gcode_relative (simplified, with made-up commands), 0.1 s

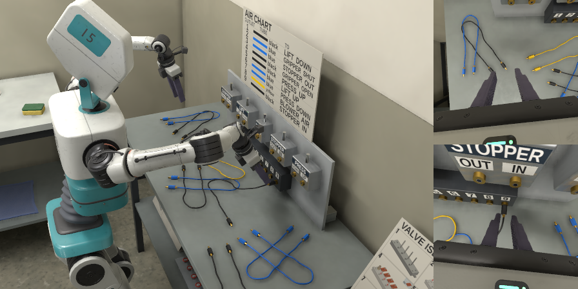R 627 -174 951, 51 -2 -86, -5 -100 0, 25. L 478 351 1078, 27 4 -96, 14 -99 0, 45. Base. Camera -124 -1472 2010, 34 78 -52, 92 -39 1

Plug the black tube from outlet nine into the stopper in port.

T1 G91 G1 X-14.0 Y-5.2 Z1.4 A0.0 B-0.1 C-5.8 S25.5
